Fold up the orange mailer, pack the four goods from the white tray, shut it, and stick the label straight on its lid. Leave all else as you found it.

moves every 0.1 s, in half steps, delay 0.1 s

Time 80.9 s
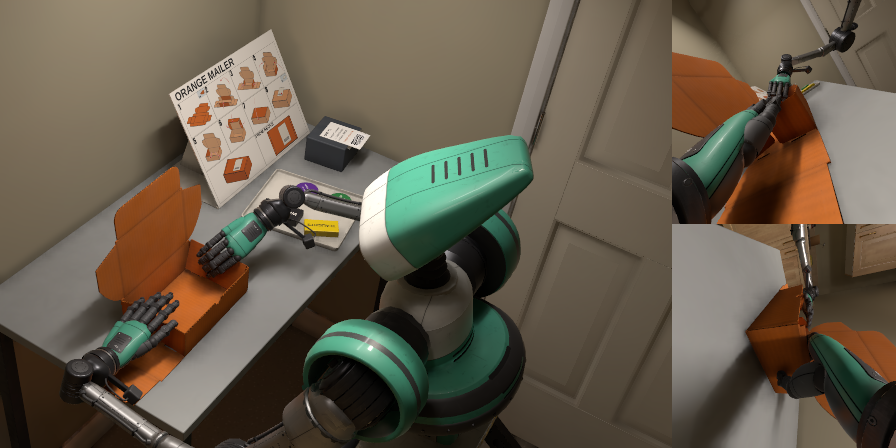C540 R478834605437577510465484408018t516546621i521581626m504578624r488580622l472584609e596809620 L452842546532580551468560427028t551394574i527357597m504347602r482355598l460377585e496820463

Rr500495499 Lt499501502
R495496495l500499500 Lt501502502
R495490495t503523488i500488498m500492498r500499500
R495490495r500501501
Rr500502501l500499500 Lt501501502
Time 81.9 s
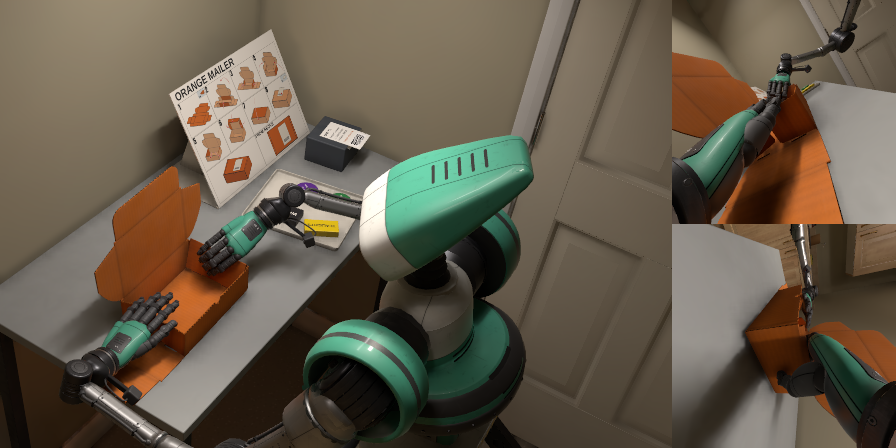C540 R478833605437577511465484408016t515547621i521579625m504576624r488577622l472581610e595809621 L452842546532579552468561427028t550394574i527357597m504347602r482355598l460377585e496820463

R495504495t503519491i499490499
R495512495t502513494i499494499m500495499 Ll499510510
R495514495t501510497i500496500m500496500
R495516495t501507498i500498500m500497500
R495520495t501505499i500499500m500498500l500501500 Lt501502502
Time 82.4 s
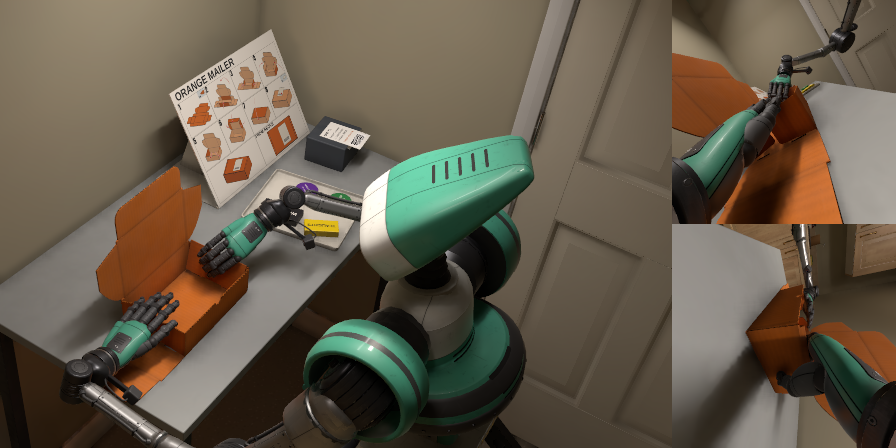C540 R478835605436577510465484408018t515546622i521580625m504576625r488577622l472581610e596810620 L452842546533579551468560427028t550394574i527357597m504347602r482355598l460377585e496820463

R493526494t501504499i500499500
Ri501500500
R494520498t502505498i501501500m500499500l500501500 Lt501501502
R494520498
Ri500501500r500501500
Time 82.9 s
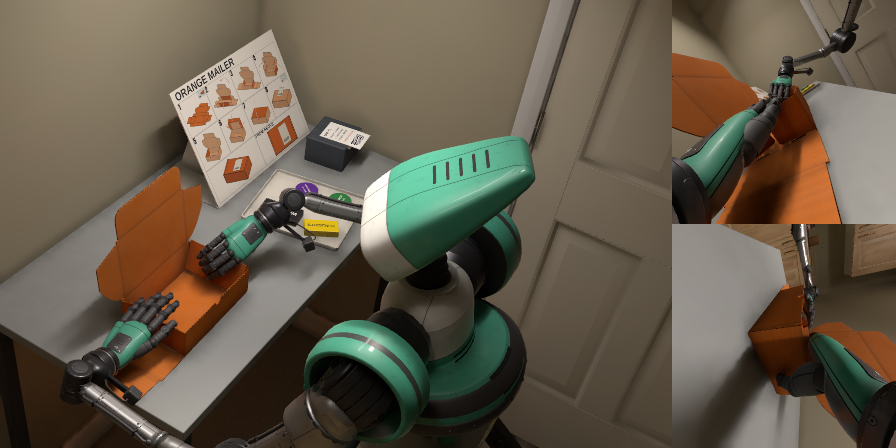C540 R478836604437577510465483408021t514543623i521582625m503577625r488577622l472583610e596810620 L452842546533579551468560427028t549394575i527357597m504347602r482355598l460377585e496820463

Rl500501500 Lt502501501
Rt503508497i500499500
R494518498t505518492i499492499m500495498r500498500 Ll499510509
Rt506527486i499486498m501492498r500497499l500499500 Lt502502501
Ll499510510
R495516496t506528486i500488498m501492498r500497499 Ll499510510
Ri500490499r500498500 Lt502501502
